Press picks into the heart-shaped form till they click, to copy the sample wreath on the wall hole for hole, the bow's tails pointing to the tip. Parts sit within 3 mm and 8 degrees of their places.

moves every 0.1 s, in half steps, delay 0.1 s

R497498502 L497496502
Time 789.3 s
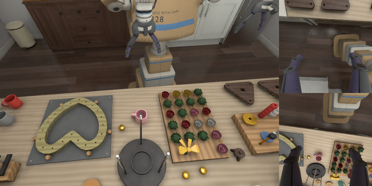C552 R501597385500600500598500518126t500426646i500574647e453517413 L647601440500600500402500482126t500575646i500426647e658523494

L498498501500498500500
L500498500497492502500
L503502498492482507500
R499498503 L508504493489470513500e516524521
L511510487487458518500e521534525
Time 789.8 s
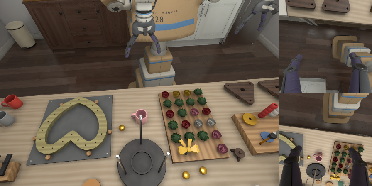C552 R501597385500600500598500518126t500426646i500574647e453517413 L647601440497600497404496473126t500575646i500426647e661526496

L511514482486446524500e529548527
L510522476484438529500e534564529
L507528467486428537500e537578525
L499534457490424547500e538594515
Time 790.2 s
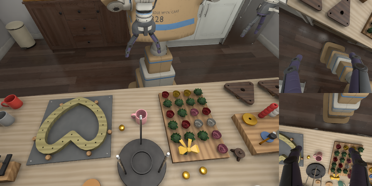C552 R501597385500600500598500518126t500426646i500574647e454517413 L650605435482597482424475440126t500575646i500426647e667539502

L488538445495424553500e538602502
L474544432500426557500e533608486
L456548421508428560500e526612460
L438544409516434562500
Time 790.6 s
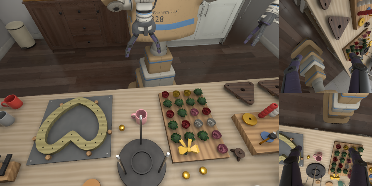C552 R501597385500600500598500518126t500426646i500574647e453517413 L646614422460585465480454413126t500575646i500426647e674561500

L418538399524442560500e513598413
L403532396530450554500e502574393
L385520392535456547500e489552378
L378514401539460538500e478530370
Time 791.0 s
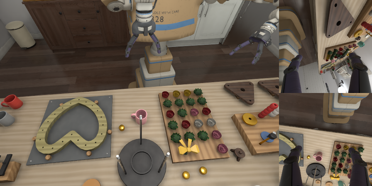C552 R501597385500600500598500518126t500426646i500574647e453517413 L628622400442571461532475409126t500575646i500426647e675577479

L379508410540466526500e466504370
L384504416540466514500e455478367
L396498425536466503500e447458376
L417496434530464492500e441444393
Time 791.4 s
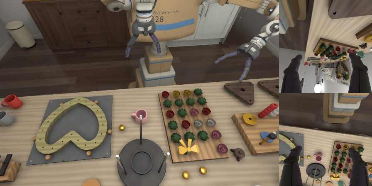C552 R501597385500600500598500518126t500426646i500574647e453517413 L604624381440572467556508417126t500575646i500426647e666574453

L436492439522464486500e438430409
L455488445515464482500e436424426
L474484450509464479500e435426440
L490478453503464480500e438430454
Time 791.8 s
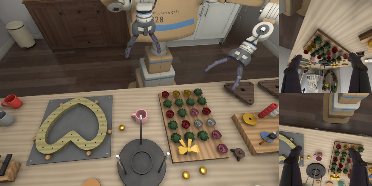C552 R501597385500600500598500518126t500426646i500574647e453517413 L593624368455583466575514436126t500575646i500426647e653559437

L500476459499468482500e446438468
L506476465496472484500e453448478
L508476470495478487500e462460485
L506482483495484491500e472472491
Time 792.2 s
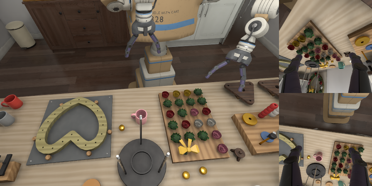C552 R501597385500600500598500518126t500426646i500574647e453517413 L594620360473587458588505452126t500575646i500426647e646550433

L504488491e483484494
hold
hold
hold
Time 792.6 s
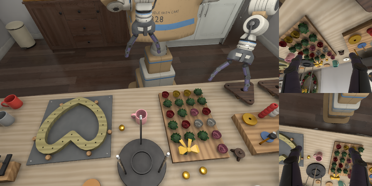C552 R501597385500600500598500518126t500426646i500574647e453517413 L595618357479587455591500458126t500575646i500426647e642546432

hold
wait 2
L498494505
hold
hold
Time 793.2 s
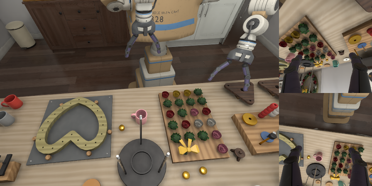C552 R501597385500600500598500518126t500426646i500574647e453517413 L595618357479587455591500458126t500575646i500426647e642546432

hold
R499500503e502512492 L499500503e499514494
R499512503e497546470 L498512501e505550488
R499528503e495576455 L499528503e509588483
R498536501e499574466 L501538502e506604483
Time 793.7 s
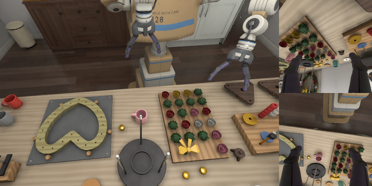C552 R501598385500600500598500518126t500426646i500574647e453520411 L595618357479587455591500458126t500575646i500426647e643549431

R498532501e501550486 L501532502e503594485
R500518504e504526495 L500518504e497574486
Le494542490
hold
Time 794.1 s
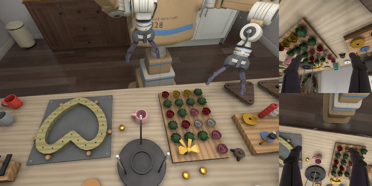C552 R501604385500600500598500518126t500426646i500574647e452531406 L595625357479587455591500458126t500575646i500426647e645568429

hold
hold
R503500501t500501500i500499500 L500498500t500499500i500501500
R519508494495494498500t500512500i500488500e518496504 L504498495t500488500i500512500
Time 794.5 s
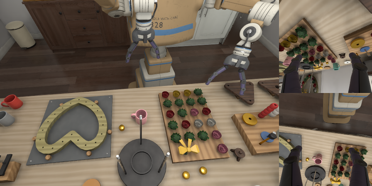C552 R501604385500600500598500518126t500426646i500574647e452531406 L595625357479587455591500458126t500575646i500426647e645570428

R541518484486486496500e531490506 L508500489498498501500e496498497
R562526475481480495500t500511499i500489499e542498497 L512504484t500489500i500511500e497494499
R575532467477476492500t500507499i500490499e550510483 L516504480497500499500t500493500i500511500e497494499
R581538464476476490500t500506500i500489500e552520478 L518506474496500500500t500494500i500511500
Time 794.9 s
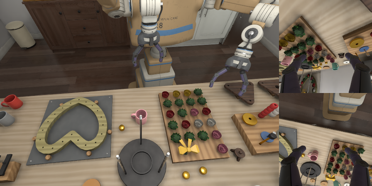C552 R511609380502600491596500528105t500439646i500560647e460531406 L597626354479586454591500459105t500561646i500439647e644569428

R582540463474474490500t500505500i500488500 L518506471t500495500i500511500
R585540464474472487500t500506500i500488500 L520508470497500502500t500495500i500511500
R587540463474472487500t500507500i500488500 L521508468t500493500i500511500
R586540461475474484500t500508500i500488500 L523508464496500500500t500492500i500511500
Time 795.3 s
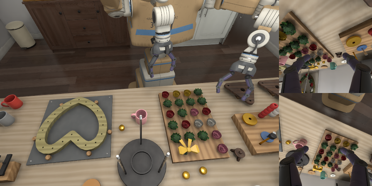C552 R528617372512596476589500546083t500446646i500546647e470536402 L601628348478585453591500458085t500554647i500453647e643570427

R583540460475474484500t500508500i500488500 L523506464496498500500t500492500i500511500
R583540460477472483500t500508500i500495500 L522506465496498500500t500492500i500511500
R582538461479474482500t500508500i500495500 L519506469496500500500t500492500i500505500
R575538463479476482500t500508500i500496500e527548483 L517506472496500500500t500492500i500505500
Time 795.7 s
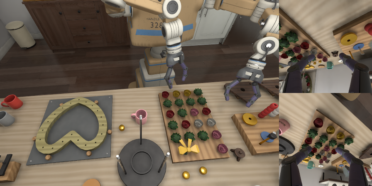C552 R544625364525591466580500560063t500455646i500535647e477542399 L606630341478584451591500459065t500545647i500464647e641571426

R565532468481478483500t500501500i500498500 L515504478t500489500
R539518480487486489500t500508499i500486497 L508502489498498501500t500493499i500514497
R514506492494494494500t500505500i500499500 L501498497i500501500
R500498500 Lt500498500i500498500
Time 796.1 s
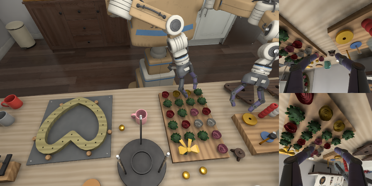C552 R558632357539584461571500571052t500462646i500530646e482550396 L609632336477583450591500459047t500534646i500470647e638572424

Rt500503500
Rt500502500
hold
R497496504
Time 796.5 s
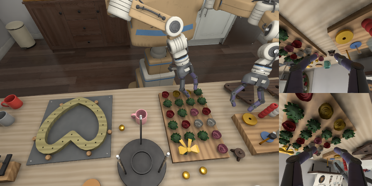C552 R558632357540583461570500571047t500468646i500531647e481551396 L609632335477583449591500459046t500532646i500469647e639572424

L496498505
hold
hold
hold
B503497498
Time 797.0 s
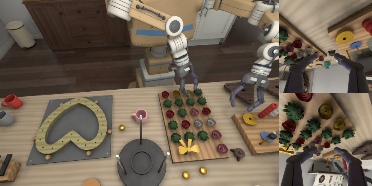C552 R558632357540583461570500571047t500468646i500531647e481551396 L609632336477583449591500459046t500532646i500469647e639572424

B510489491
R496498500 B519478483
B525470477
B528467474
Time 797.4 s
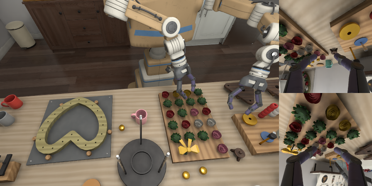C552 R552631353538583460572500569047t500468646i500531647e475551392 L602632330476583450590500457046t500532646i500469647e633572417

R497496504 B526470476
B519479483
B509490492
hold
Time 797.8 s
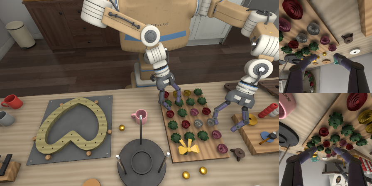C552 R533632339537583458576499565047t500468646i500531647e460551384 L581632313473583452587500452046t500532646i500469647e620572399

hold
hold
L495500498
hold
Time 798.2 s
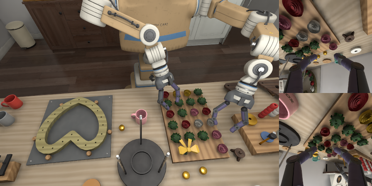C552 R533631339536583457576500565047t500468646i500531647e459551384 L581632313473583451587500451046t500532646i500469647e618572398

hold
hold
hold
hold
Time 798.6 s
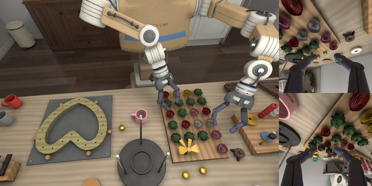C552 R533632339536583457576500565047t500468646i500531647e459551384 L581632312473583451587500451046t500532646i500469647e618572398

hold
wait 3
R500526500 L499526503
R503556496 L499554503
R503572496 L501572502
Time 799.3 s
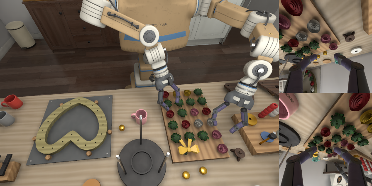C552 R533635339536583458576500565047t500468646i500531647e460555383 L581636312473583452587500451046t500532646i500469647e619575398

R499568498 L500568500
R497558502 L497558504498502501500
R497542504 L497540504
R497522504 L498520505
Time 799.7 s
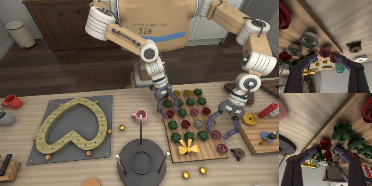C552 R533649338536583458576500565047t500468646i500531647e462563381 L581649312472583452587500450046t500532646i500469647e618583398

hold
hold
hold
hold
hold
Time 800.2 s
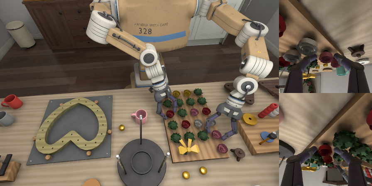C552 R533651338536583457576500565047t500468646i500531647e462564380 L581651312472583451587500450046t500532646i500469647e619583398

L498494501
hold
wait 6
Rt500504500i500495500 L497498502499500498500t500495500i500505500
R497498504
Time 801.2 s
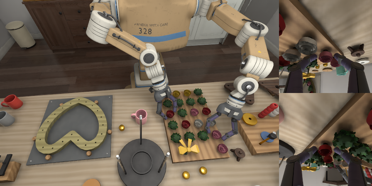C552 R533651338536583457576500565046t500468646i500531647e462564380 L581651312472583451587500450046t500532646i500469647e618583398

Rt500504500i500495500 L497498502t500494500i500505500
Rt500504500i500495500 Lt500494500i500505500
Rt500504500i500495500 Lt500494500i500505500
R499492503t500504500i500495500 L497492504t500494498i500508498
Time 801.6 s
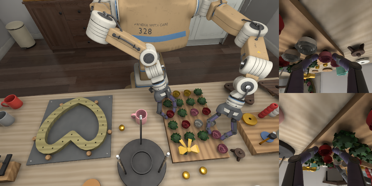C552 R533651338536583457576500565037t500473646i500526647e462564380 L581651312472583451587500450035t500526646i500474647e618583397

R499474503t500505498i500491497 L497470504t500483493i500525490
R497454502t500517494i500473489 L497442504t500472487i500540480
R497432502t500528487i500459478 L489416509502502499500t500469485i500544475
R492420498t500531486i500457476e486450512 L475406516502504499500i500544475
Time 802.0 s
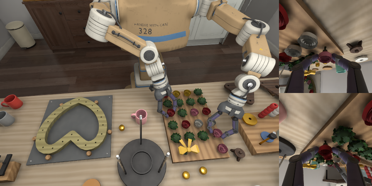C552 R533647338536583457576500565032t500475645i500523646e461562381 L581646312472583451587500450031t500523645i500475646e618580398

R473424481t500531486i500457476e476454511 L444424531500506500500i500544476
R452436463 L417450544500508500500
R435456449 L402472550502508499500
R429470446 L397478553502508499500
